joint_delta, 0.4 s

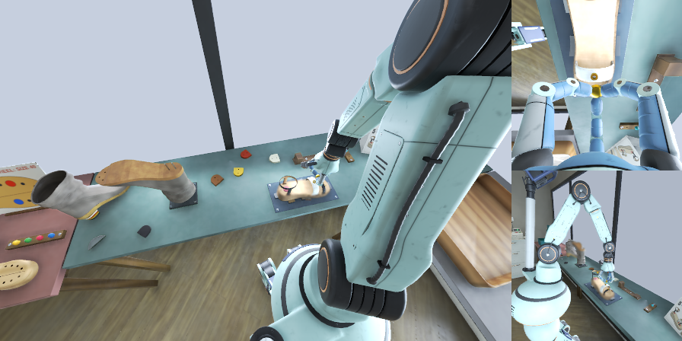R joints 33 17 132 9 24 -2, 280 -199 106, 1 -2 -100, 77 -64 2, 15, tips 0 -16 133, 13 8 132, -13 8 133. Torso joints 279. Base. Camera 37 184 717, 51 -21 -84, -38 -93 0

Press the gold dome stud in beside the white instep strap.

R489500512507490504485t500509494i489493492m511492492 B500500500
